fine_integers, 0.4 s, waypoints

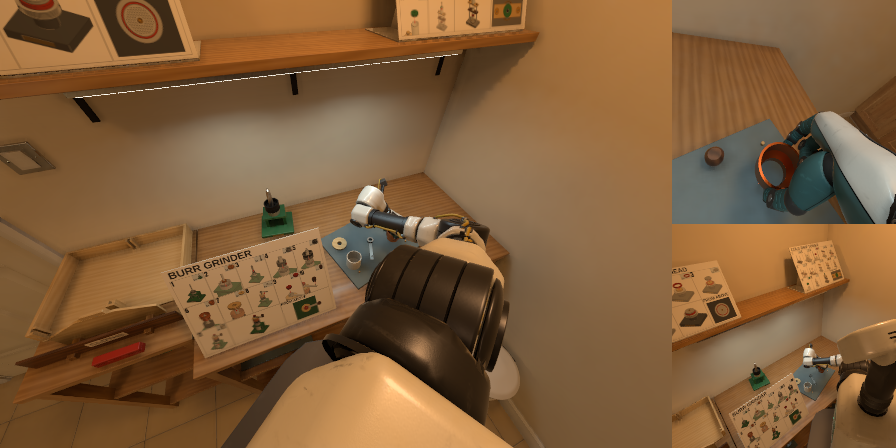R 171 -659 90, 6 -22 -97, -97 -24 -1, 36, tips 15 12 125, 15 81 126, 6 44 63, -10 41 57, -22 41 51. Base. Head -55 49. Camera 35 -71 772, 38 -54 -75, -82 -58 0
17094,-65929,8952,23504,-18491,2778,3584,1494,1182,12459,1494,8140,12556,630,4392,6319,-966,4124,5680,-2172,4091,5101,0,0,0,-9554,8468

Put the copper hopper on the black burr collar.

24248,-65213,13345,25748,-15689,2915,2097,1541,2568,12340,1604,6771,12440,630,4472,6276,-1063,4373,5539,-2163,4165,5042,-11,1,1,-9549,8467
